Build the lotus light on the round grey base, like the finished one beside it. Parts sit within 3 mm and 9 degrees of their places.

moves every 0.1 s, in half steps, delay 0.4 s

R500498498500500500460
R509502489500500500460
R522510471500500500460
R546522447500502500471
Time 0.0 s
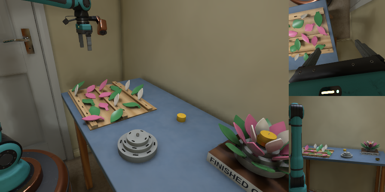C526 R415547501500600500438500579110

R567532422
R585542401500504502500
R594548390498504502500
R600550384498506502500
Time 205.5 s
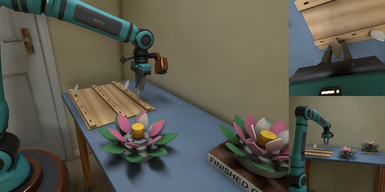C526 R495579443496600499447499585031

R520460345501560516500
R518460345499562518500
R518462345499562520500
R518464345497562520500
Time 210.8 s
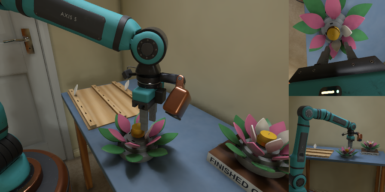C526 R504575360501600501544499590046

R484480561500488500500
R479484575500484500500
R474490590500480500500
R471496606500476500500
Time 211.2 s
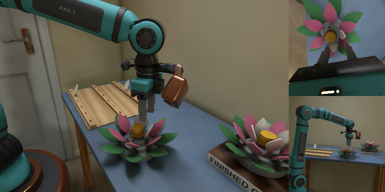C526 R502571366501600501542499591046

R466504626500468502500
R462508644500460502500
R458510656500454502500
R457510661500450502500
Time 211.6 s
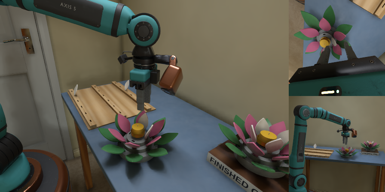C526 R499569380501600500533499595046

R457512661500448502500
R457512663500448502500
R457512661500448504500
R457512663502450504500
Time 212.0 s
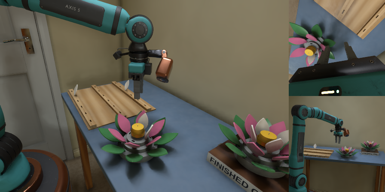C526 R493570404500600499509501600046

R457512661502452504500
R457512661502456502500
R458512656502460502500
R462512646502466502500
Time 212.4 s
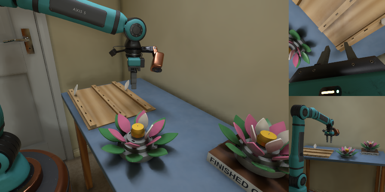C526 R486573432499600498478502597046

R468508620502476502500
R478506589502484502500
R487504551
hold
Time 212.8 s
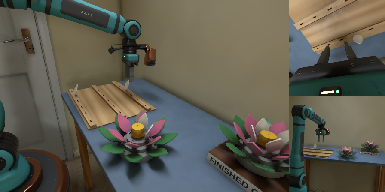C526 R479575460498600497453501588046

hold
hold
hold
hold
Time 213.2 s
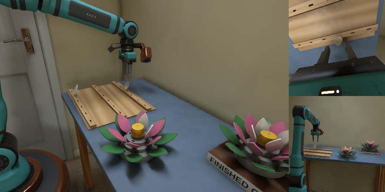C526 R476577475497600497445501583046

hold
hold
R500498498
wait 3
R496522498
R496546498
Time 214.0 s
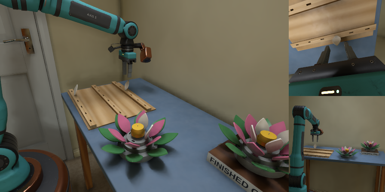C526 R476577475497600498445500584046

R496570498
R496578498
R496568496
R494550496
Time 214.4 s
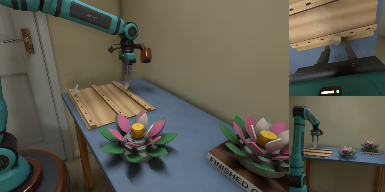C526 R476580475497600498445500584046

R496526498
hold
hold
hold
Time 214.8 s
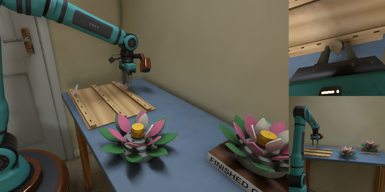C526 R475592474497600498445500584046

R500498500500500500483
hold
hold
hold
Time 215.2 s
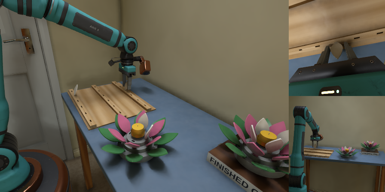C526 R475594474497600498445500584046

hold
hold
R500474500
R500450498502500498508
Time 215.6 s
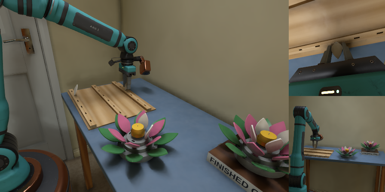C526 R475594475497600498445500584032

R501420492502498498500
R500410476500494498500
R504418434498476498508
R509440388496454496500
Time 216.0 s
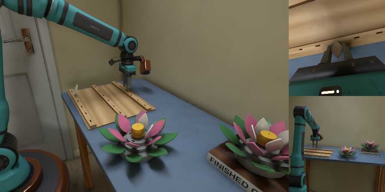C526 R475591475497600498445500584032

R514458355496432494500
R515470343495418490500
R513476342491408489500
R512478344487402489500
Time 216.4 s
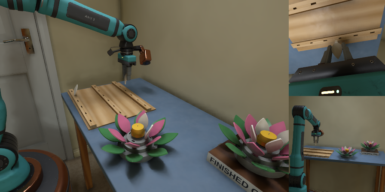C526 R476577465499600498435501576032

R512478348485400491500
R514478353483400491500
R514478355480400493500
R514478355476400492500
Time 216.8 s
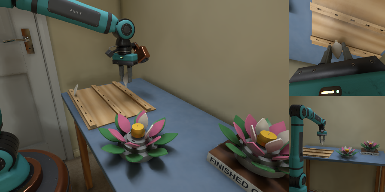C526 R479573438507600495406508533031

R514480351474400494500
R512482346474402494500
R515490341472408496500
R513500340472416496500
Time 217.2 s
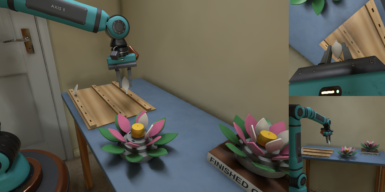C526 R481569413516598492405513472031

R512526352476430496500
R510548374480448499500
R506562414488470499500
R503560452
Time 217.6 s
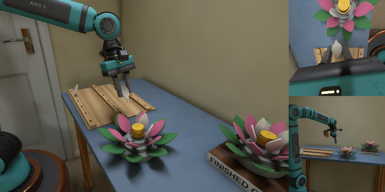C526 R484567386524596489436507424031

R499540480
R498520494
hold
hold
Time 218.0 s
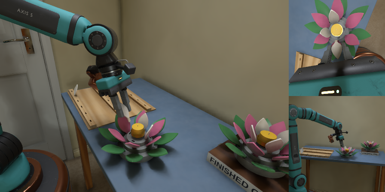C526 R485577369528595487456501410031

hold
hold
hold
hold
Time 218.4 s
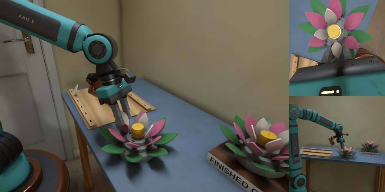C526 R485579368528595487456500410031

R498496502
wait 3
R498504500500500502500
R498508498
R498512498500502504500
R498512498
R498512500
R498512500
R498510500502500500500
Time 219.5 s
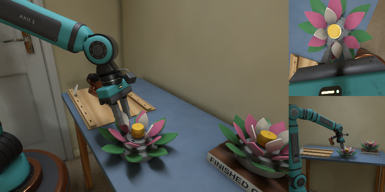C526 R485581368527595487456500410031

R498510500502500502500
R502506498507500515500
R504500496512500527500
R508498495518500537500
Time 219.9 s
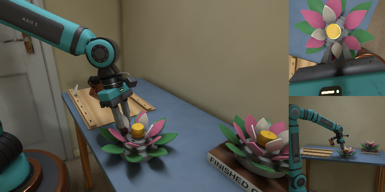C526 R485583368526596486455499411031

R508498495520500537500
R508502497516500531500
R504504496511500521500
R500508498
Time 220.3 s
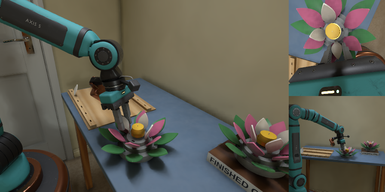C526 R486584367516598491455499411032

R498510500502500504500
hold
hold
hold
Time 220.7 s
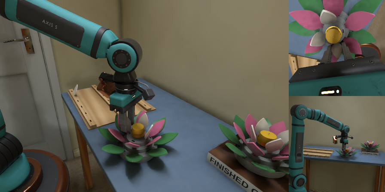C526 R488585367499600500455500411032

R498502500500500500515
hold
hold
hold
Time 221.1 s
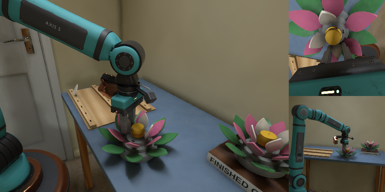C526 R488586367497600501455499411031

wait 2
R498474500
R496450502
R489428509
R481424519
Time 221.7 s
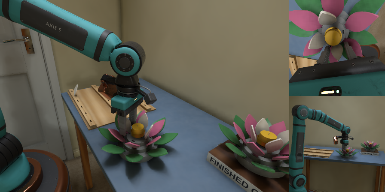C526 R488587367497600501455499411047

R470430534500508498500
R457444545500516500500
R448460557500526500500
R440474564498534500500
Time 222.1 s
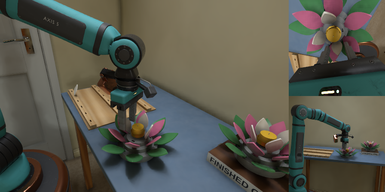C526 R487579367497600501455499411047

R429488579498548500500
R413496594498560500500
R403502608498576500500
R396508613498586500500
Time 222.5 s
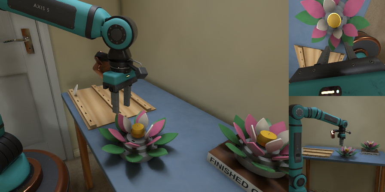C526 R480570375498600501446499416047

R396512613498592500500
R398512611500596500500
R400512610500596500500
R400510610498596498500
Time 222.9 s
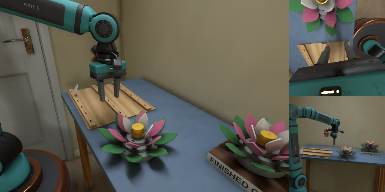C526 R465569392498600499418498442047

R400512610498596498500
R400512612498594498500
R400512612500592500500
R398512611500586500500
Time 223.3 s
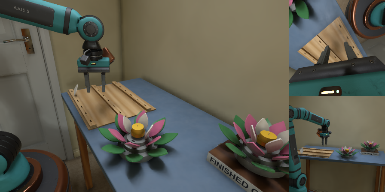C526 R448572412497600499400497496047

R400512610500578500500
R403512608500568500500
R416510593500554500500
R435508574500538500500
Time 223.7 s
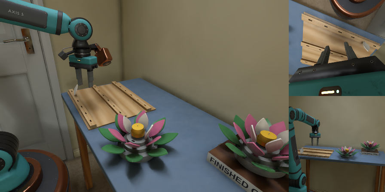C526 R431574431498600498414499550047

R457504547502522500500
hold
hold
hold
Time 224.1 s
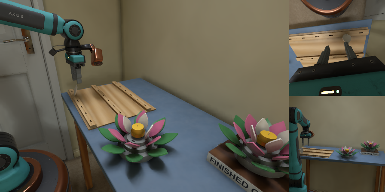C526 R415576449498600497439501580047

hold
hold
hold
hold
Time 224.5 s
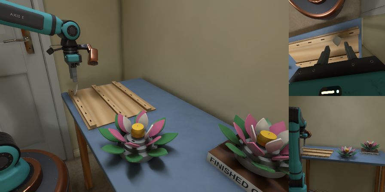C526 R412577453497600498445500584047

R500498498
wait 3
R498522498
R498548498
R498572498
R496578498
R496568498
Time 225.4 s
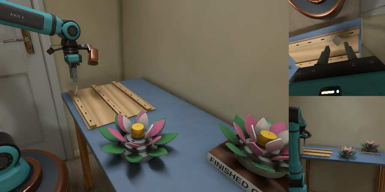C526 R412577453497600498445500583047

R496550498
R498528498500500500500
hold
hold
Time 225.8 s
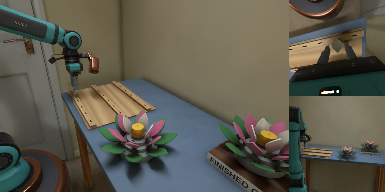C526 R411590453497600498445500583047

hold
R500498500500500500483
hold
hold
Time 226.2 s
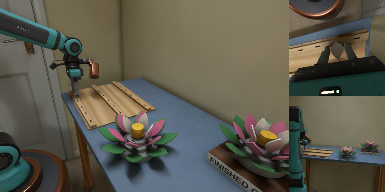C526 R411594453497600498445500583047

hold
hold
hold
R500474500
R500450498
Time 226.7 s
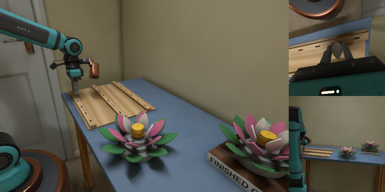C526 R411594453497600498445500583033

R505422492500502498500
R513410481500506498500
R539418451502524498500
R564436418504542498500
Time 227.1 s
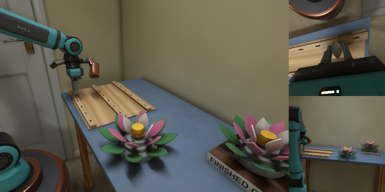C526 R412591453497600498445500583031

R579456395506560496500
R586468389506568496500
R586474387506576496500
R584476389506582496500
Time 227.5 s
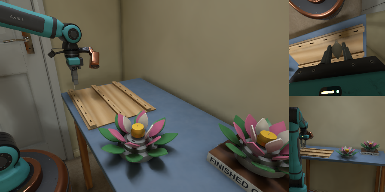C526 R417577446498600500455499589031

R584476389508588499500
R583476391510592499500
R585476391512596501500
R586476389514600503500
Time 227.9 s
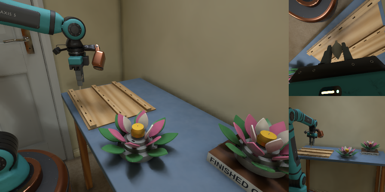C526 R432572427500600505497495600031

R586476387514602505500
R586474387516602507500
R588474386515602509500
R590474384517602511500
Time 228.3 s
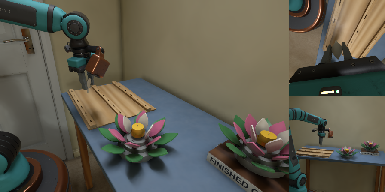C526 R447568408504599512552488585031

R592476380519600513500
R594480376519598513500
R597488374519592515500
R599506374517584515500
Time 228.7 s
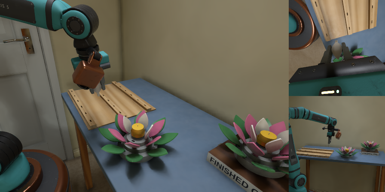C526 R462563389508598519591485538031

R592532380517572513500
R577566401513554511500
R555588426508536507500
R531588458
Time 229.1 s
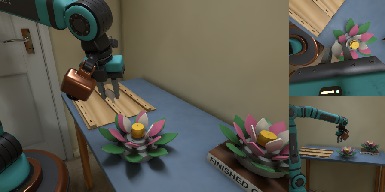C526 R479561367511596525598493482031

R513570479500508500500
R502538494
hold
hold
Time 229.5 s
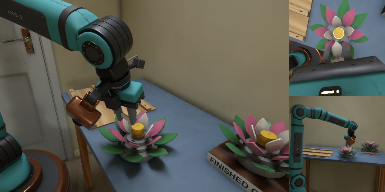C526 R490574353513595528590500457031

hold
R498498500
hold
R498500500
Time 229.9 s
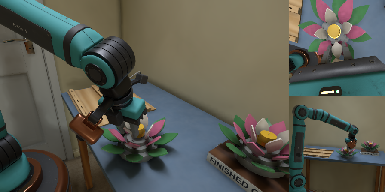C526 R491579352514595528590500456031

R498502502496500502500
R500506504492500503500
R500510504492498505500
R500510504494498504500
R500512502
R498510502498500500500
R498510500
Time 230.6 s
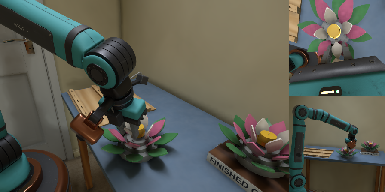C526 R491580352512596525590500456031

R498508500496500502500
R500504504483500509500
R501500510471500514500
R503500514463500518500
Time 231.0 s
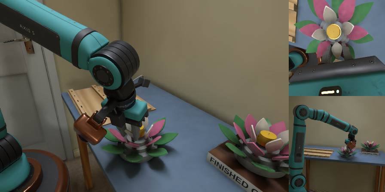C526 R491583352511597523590500457031

R503502512463500518500
R501504508471500514500
R502508506479500509500
R500512502
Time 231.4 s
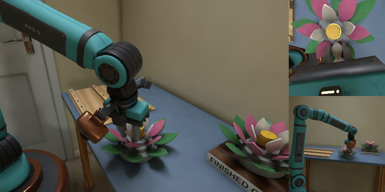C526 R491583353505599513590501457031

R498514502
hold
hold
hold
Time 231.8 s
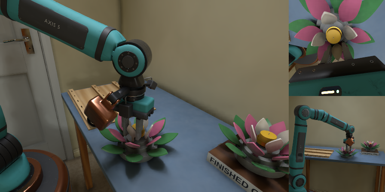C526 R492584355498600496590500457031

R498498500
hold
hold
hold
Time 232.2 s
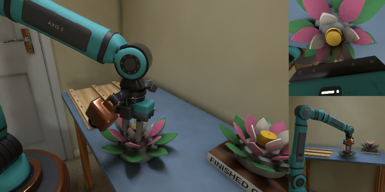C526 R492586355497600495590500457031

R498500500
R498504500
R498506500
hold
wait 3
